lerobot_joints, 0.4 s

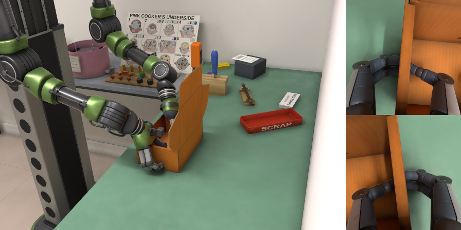R joints -8 -4 79 47 -56 63, 511 -102 11, 47 2 -88, 7 -100 2, 5, tips 0 -12 128, 12 10 131, -12 10 131. L joints -12 -9 84 42 -45 76, 490 108 11, 48 8 -87, 12 -99 -3, 5, tips 0 10 127, 12 -11 129, -12 -11 130. Torso joints 763. Base. Camera 1039 -850 696, -47 74 -48, 86 51 -5
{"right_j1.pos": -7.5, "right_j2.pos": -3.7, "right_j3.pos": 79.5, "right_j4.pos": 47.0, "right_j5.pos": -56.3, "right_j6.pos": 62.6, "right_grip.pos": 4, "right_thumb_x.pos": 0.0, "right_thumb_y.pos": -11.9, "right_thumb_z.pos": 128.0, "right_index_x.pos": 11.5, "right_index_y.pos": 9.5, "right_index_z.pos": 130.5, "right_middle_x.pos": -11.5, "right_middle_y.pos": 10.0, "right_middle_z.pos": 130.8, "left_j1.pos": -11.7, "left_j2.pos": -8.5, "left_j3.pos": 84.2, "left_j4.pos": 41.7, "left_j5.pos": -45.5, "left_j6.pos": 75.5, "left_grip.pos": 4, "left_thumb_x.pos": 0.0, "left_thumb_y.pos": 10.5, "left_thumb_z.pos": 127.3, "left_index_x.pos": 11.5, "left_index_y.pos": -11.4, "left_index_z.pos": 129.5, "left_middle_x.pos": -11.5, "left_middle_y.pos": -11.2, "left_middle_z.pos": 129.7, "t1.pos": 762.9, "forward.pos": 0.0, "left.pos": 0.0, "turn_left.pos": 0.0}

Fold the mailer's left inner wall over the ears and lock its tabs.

{"right_j1.pos": -7.6, "right_j2.pos": -4.9, "right_j3.pos": 80.9, "right_j4.pos": 47.6, "right_j5.pos": -55.5, "right_j6.pos": 61.5, "right_grip.pos": 10, "right_thumb_x.pos": 0.0, "right_thumb_y.pos": -16.4, "right_thumb_z.pos": 128.3, "right_index_x.pos": 11.5, "right_index_y.pos": 14.2, "right_index_z.pos": 130.8, "right_middle_x.pos": -11.5, "right_middle_y.pos": 14.7, "right_middle_z.pos": 131.1, "left_j1.pos": -12.1, "left_j2.pos": -9.5, "left_j3.pos": 85.4, "left_j4.pos": 41.5, "left_j5.pos": -44.5, "left_j6.pos": 75.2, "left_grip.pos": 10, "left_thumb_x.pos": 0.0, "left_thumb_y.pos": 15.0, "left_thumb_z.pos": 127.6, "left_index_x.pos": 11.5, "left_index_y.pos": -15.9, "left_index_z.pos": 129.8, "left_middle_x.pos": -11.5, "left_middle_y.pos": -15.9, "left_middle_z.pos": 130.0, "t1.pos": 761.6, "forward.pos": 0.0, "left.pos": -0.1, "turn_left.pos": 0.0}
